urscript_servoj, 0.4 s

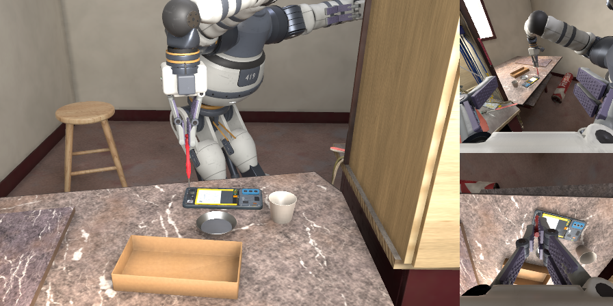R joints 148 -9 -78 104 62 -77 -56, 342 -463 133, 0 0 -100, 54 84 0, 6. L joints 141 73 78 120 0 -48 94, 348 88 328, -5 -100 -7, -99 6 -16, 120. Torso joints 344. Camera 972 -960 461, -65 64 -42, 70 71 1
servoj([2.5756, -0.1644, -1.3551, 1.8167, 1.0810, -1.3503, -0.9725]) # right
rq_move(243) # right
servoj([2.4646, 1.2804, 1.3680, 2.0897, 0.0018, -0.8336, 1.6361]) # left
rq_move(0) # left
set_torso([0.344])

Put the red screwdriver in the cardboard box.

servoj([2.7011, -0.1278, -1.2230, 1.8079, 0.9561, -1.2333, -1.8145]) # right
rq_move(240) # right
servoj([2.4651, 1.2804, 1.3681, 2.0903, 0.0014, -0.8328, 1.6370]) # left
